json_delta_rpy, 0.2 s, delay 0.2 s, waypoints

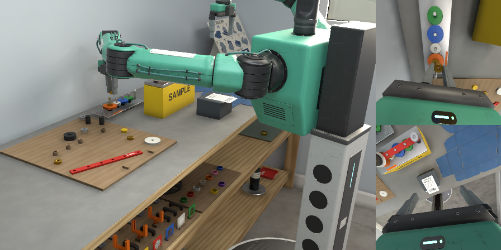R 488 -112 1185, 0 0 -100, 0 -100 0, 110. L 732 276 960, 0 0 -100, -100 -7 0, 23. Base. Camera -630 1278 1496, 63 -68 -38, -72 -69 3

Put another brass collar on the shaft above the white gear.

{"right": {"position": {"x": 0.2, "y": -0.4, "z": -0.4}}, "left": {"position": {"x": 18.2, "y": -34.4, "z": -24.8}, "rotation": {"roll": -0.1, "pitch": 0.0, "yaw": 10.1}, "grip": 0.00}, "base": {"forward": 0.6, "left": -0.2, "turn_left": 0.0}}
